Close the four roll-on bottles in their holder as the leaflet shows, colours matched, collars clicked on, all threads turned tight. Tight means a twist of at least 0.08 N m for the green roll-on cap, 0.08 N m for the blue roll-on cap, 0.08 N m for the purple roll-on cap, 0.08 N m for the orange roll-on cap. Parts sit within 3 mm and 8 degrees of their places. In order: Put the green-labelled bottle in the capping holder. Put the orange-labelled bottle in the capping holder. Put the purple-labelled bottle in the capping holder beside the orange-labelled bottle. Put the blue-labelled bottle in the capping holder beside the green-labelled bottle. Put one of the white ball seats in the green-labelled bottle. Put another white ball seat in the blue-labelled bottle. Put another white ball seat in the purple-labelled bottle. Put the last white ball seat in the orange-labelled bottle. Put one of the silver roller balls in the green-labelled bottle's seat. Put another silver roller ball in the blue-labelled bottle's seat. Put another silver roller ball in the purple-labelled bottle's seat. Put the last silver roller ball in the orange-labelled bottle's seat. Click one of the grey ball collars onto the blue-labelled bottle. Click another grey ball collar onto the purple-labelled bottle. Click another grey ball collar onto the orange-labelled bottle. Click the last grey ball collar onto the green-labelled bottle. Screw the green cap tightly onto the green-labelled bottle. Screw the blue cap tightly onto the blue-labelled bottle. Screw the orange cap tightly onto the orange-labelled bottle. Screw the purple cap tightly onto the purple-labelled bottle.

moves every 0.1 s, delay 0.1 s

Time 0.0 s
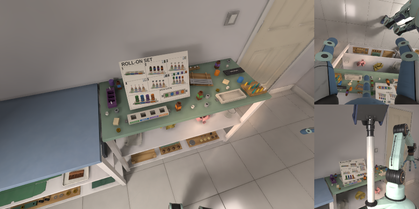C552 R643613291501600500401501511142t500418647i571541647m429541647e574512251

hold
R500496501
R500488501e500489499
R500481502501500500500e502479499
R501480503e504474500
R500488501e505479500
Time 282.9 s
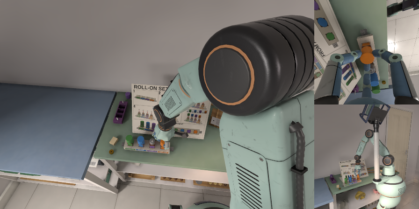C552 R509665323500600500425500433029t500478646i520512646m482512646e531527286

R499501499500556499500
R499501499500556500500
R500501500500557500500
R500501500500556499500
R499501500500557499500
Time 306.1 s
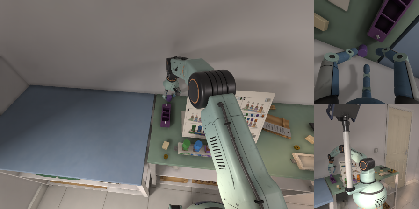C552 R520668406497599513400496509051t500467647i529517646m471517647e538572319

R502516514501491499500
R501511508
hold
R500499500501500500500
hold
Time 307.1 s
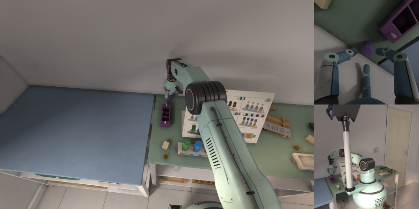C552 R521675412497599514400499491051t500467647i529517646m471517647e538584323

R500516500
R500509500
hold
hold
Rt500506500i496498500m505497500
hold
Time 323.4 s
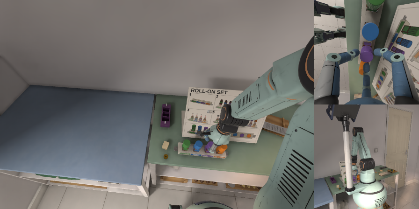C552 R568664319500600500538500593041t500472646i525514647m475514647e562522283

R500500500500445500500
R500500500500445500500
R500500500500445501500
R501500500500444501500
R500500500500444500500
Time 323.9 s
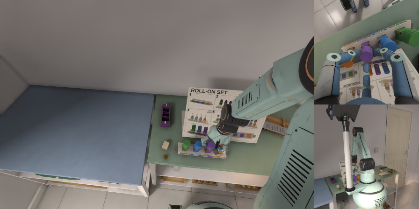C552 R569664319500600500438500578041t500472646i525514647m475514647e562522283

R500500500500445500500
R500500500500445501500
R500500500500445501500
R500500500501445500500
R500500500501445500500
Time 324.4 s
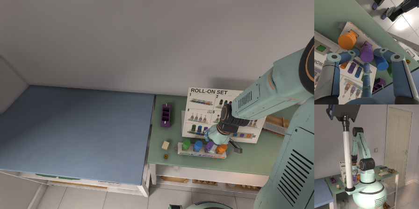C552 R568664319500600500401500484041t500472646i525514647m475514647e562522283

R500501500500446501500
R500503500500446501500
R500504500500448500500t500505500i495497500m505497500
R500503500500468500500
R500501500500489500500i495497500
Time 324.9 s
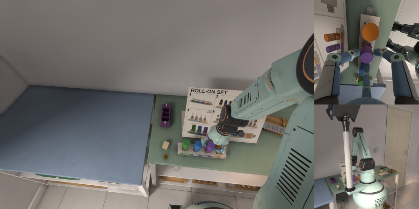C552 R568665319500600500458500409037t500474646i523513647m477513647e563523284

Rt500505500i494497499m505497499
Rt500502499i496498498m504498498
Rt500507497i490495495m510495495
Rt500511495i484491492m516491492
Rt500513494i483490491m517491491
Rm517491492
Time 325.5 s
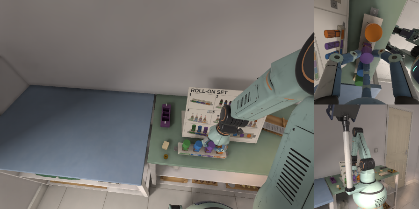C552 R569666319500600500461500408030t500477646i520511647m480511646e563523284

Rt500512495
hold
hold
R500500500500523500500
R500500500500547500500
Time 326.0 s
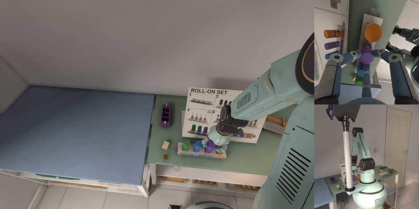C552 R569666319500600500461500408029t500478646i520511646m481511646e563523284

R500500500500554499500
R500500500500554499500
R500500500500555500500
R500500500500555500500
R500500500500556500500
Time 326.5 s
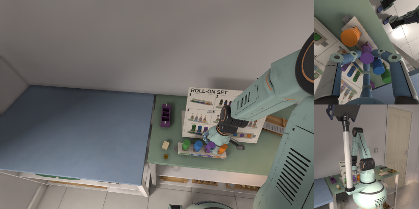C552 R569666319500600500402500480029t500478646i520511646m481511646e563523284

R500500500499555499500
R500499500499555499500i482491491m515491493
R500499500500555500500
R500500500500554500500
R500500500500555499500
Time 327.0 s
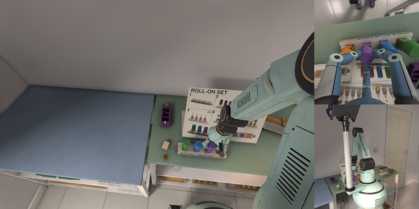C552 R569666319500600500435500576029t500478646i520511646m481511646e563523284

R500500500500556499500
R500500500500555500500
R500500500500554500500
R500500500500555499500
R500500500500555499500
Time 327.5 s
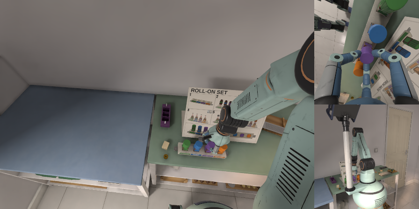C552 R569666319500600500533500594029t500478646i520511646m480511646e563523285

R500500500500556500500
R500500500500555500500
R500500500500555499500
R500500500500555499500
R500500500500555500500
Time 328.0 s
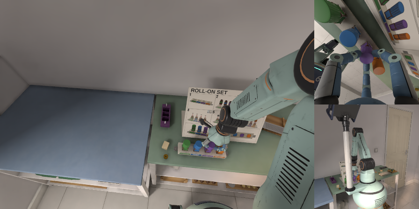C552 R568666319500600500598500518029t500478646i520511646m480511646e562523285

R500500500500556500500
R500500500500554499500
R500500500500554499500
R500500500500555500500
R500499500500555500500
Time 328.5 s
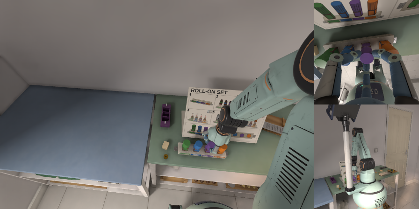C552 R569666319500600500564500424029t500478646i520511646m480511646e563524285

R500499500500551499500
R500500500500531499500
R500500500500511500500
hold
hold
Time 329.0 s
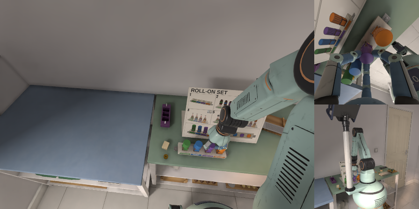C552 R569666319500600500499500400029t500478646i520511646m480511646e563524285

Rt500509496i487493494m512493495
Rt500503499i496498499m504498499
Rt500499500i501500500m499501500
Rt500497500i503502500m497502500
Rt500496500i503502500m497502500
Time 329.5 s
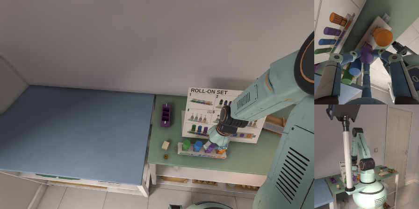C552 R569666319500600500500500400032t500476646i521512647m479512647e563524285

hold
Rt500499500
Rt500499500i502501500m499501500
R500500500500496500500t500499500m499501500
R500498500500476500500m499501500
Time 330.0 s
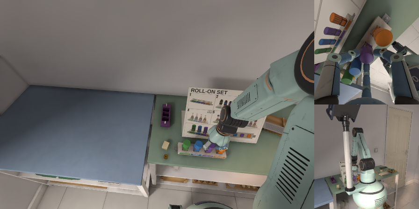C552 R569666319500600500501500400038t500473646i524514647m476513647e563523285

R500496500500455500500
R500497500500446500500
R500499499500444501500
R500500500500444501500t500499501
R500500500500444500500
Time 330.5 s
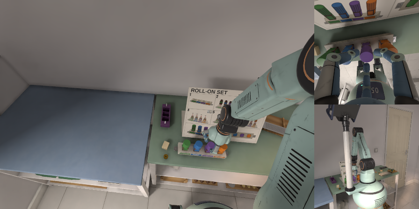C552 R569665319500600500578500437040t500472646i525514647m476514647e563523284

R500500500500443500500t500499500
R500500500500443501500
R500502500500443501500
R500504500500447501500t500505500i495497500m505497500
R500503500500468500500t500504500
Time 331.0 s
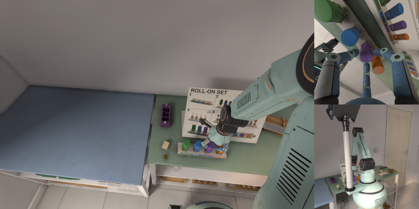C552 R568666319500600500592500538041t500471646i525514647m476514647e563523284

R500501500500488500500t500504500i495497500
Rt500505500i495497500m505497500
Ri499500499m501500499
Rt500503499i495497498m505497498
Rt500507496i488493494m511493494
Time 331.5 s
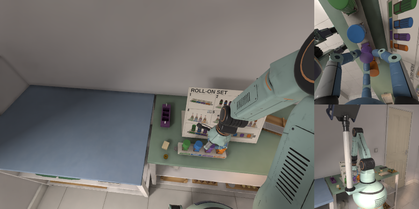C552 R568666319500600500583500556032t500476647i521512647m479512647e563523285

Rt500511494i482490491m517489491
Rt500512495i482490491m517490491
Rt500512495
Rm517492492
Ri484491492
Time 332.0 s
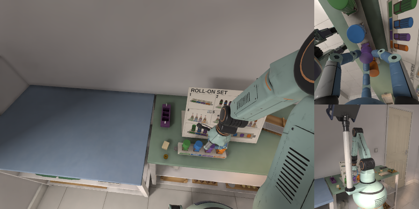C552 R568666319500600500583500556029t500477646i519511646m480510646e563523285

hold
R500500500500504500500
R500500500500522500500
R500500500500542499500
R500500500500551499500
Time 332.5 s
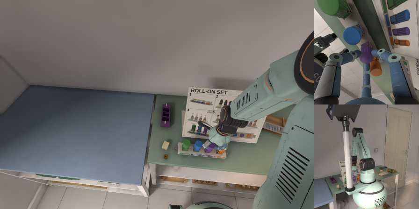C552 R568666319500600500594500535029t500477646i520510646m481511646e563524285

R500500500500553499500
R500500500500553500500
R500500500500549500500i482493491m515490492
R500499500500531499500t500509496i483496493m511489494
Rt500511496i481497492m512488493
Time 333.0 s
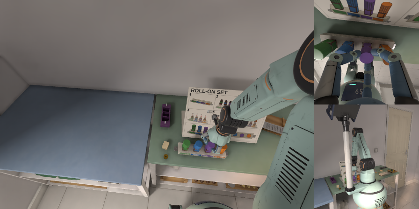C552 R568666319500600500584500446029t500477646i522507646m484514646e563524285

R500499501500502500500i479498492m511485493
Rt500511495i479499491
Rm511484492
R500500500i479500492m512483492
hold
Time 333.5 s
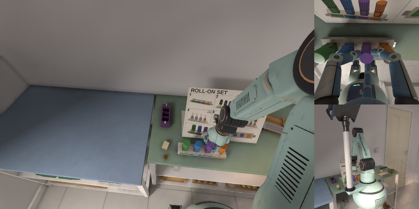C552 R568666319500600500582500443029t500477646i521507646m483514646e563524285

Rt500506498i490498497m507492497
Rt500500501i500499500m501500500
Rt500498500i502501500m498501500
Rt500496500i503502500m496502500
R500500500
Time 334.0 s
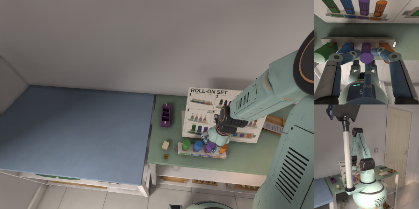C552 R568666319500600500582500443033t500475646i523507646m481516647e563524285

Rt500498500
Ri501503500m497500500
Ri501504500m497499500
Rt500499500i500504500m498498500
Ri500503500
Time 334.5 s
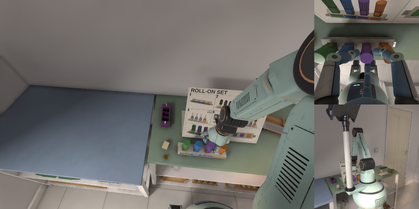C552 R568666319500600500582500442039t500473646i525511646m477516647e563524285

Rm499499499
Rm499499500
hold
R500494499
R500484499
R499474495t500490501i508505500m492504500
R499465490
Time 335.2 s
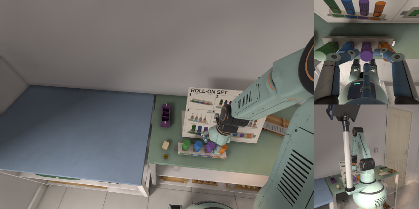C552 R568663318500600500582500442040t500472646i524514646m475514647e562522282

R499462486m493504500
R498462483t500497500
R498467484
R499474487
R499484492
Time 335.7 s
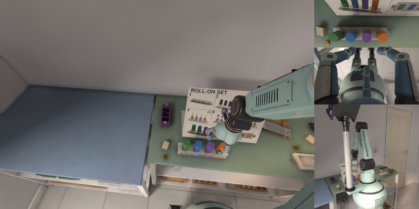C552 R568643311500600501582500442059t500462647i532518647m468518647e559511260

hold
R500499500
hold
hold
hold
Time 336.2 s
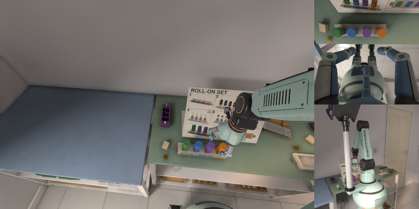C552 R568639309500600500582500442059t500462647i532518647m467519647e558509254

hold
hold
hold
hold
hold
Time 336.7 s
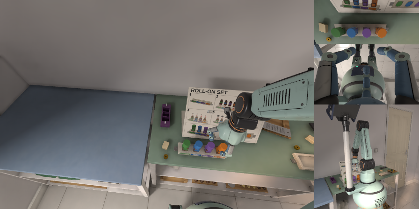C552 R568639309500600500582500442059t500462647i532518647m467519647e558509254

hold
hold
hold
hold
hold
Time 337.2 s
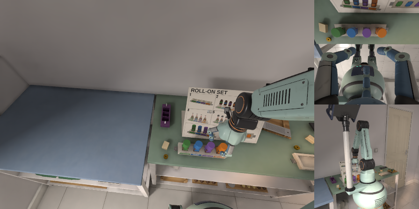C552 R568639309500600500582500442059t500462647i532518647m467519647e558509254

done
